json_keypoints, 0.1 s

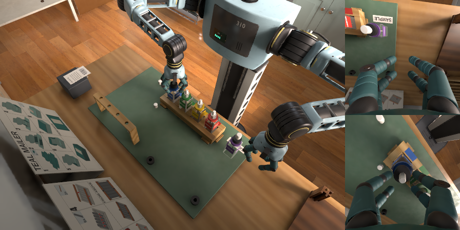R 337 -86 944, -1 0 -100, -75 67 0, 40, tips 18 -28 131, 19 28 131, -19 27 131, -19 -27 131. L 410 363 1025, 0 0 -100, -9 100 0, 24, tips 18 20 131, 19 -20 131, -19 -20 131, -19 20 131. Base. Camera 793 360 1659, -40 -40 -83, -71 70 1
{"right": {"points": [337.6, -86.1, 1063.8, 359.2, -106.0, 943.6, 314.6, -66.2, 943.9], "thumb": [18.4, -28.1, 131.1], "index": [18.6, 27.9, 131.0], "middle": [-18.6, 26.8, 131.1], "ring": [-18.6, -26.9, 131.1]}, "left": {"points": [410.1, 362.6, 1145.4, 407.9, 384.9, 1025.5, 411.8, 341.0, 1025.3], "thumb": [18.5, 20.2, 130.9], "index": [18.6, -20.0, 131.1], "middle": [-18.6, -20.3, 131.1], "ring": [-18.6, 19.9, 131.4]}, "base": [0.0, 0.0, 0.000]}

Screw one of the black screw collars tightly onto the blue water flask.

{"right": {"points": [332.3, -83.0, 1063.4, 359.2, -94.3, 943.3, 304.4, -71.5, 943.5], "thumb": [18.4, -28.4, 131.3], "index": [18.6, 27.9, 131.2], "middle": [-18.6, 27.2, 131.2], "ring": [-18.6, -27.3, 131.2]}, "left": {"points": [410.1, 362.4, 1145.4, 407.9, 384.7, 1025.5, 411.8, 340.9, 1025.4], "index": [18.6, -19.6, 131.4], "middle": [-18.6, -19.7, 131.1]}}
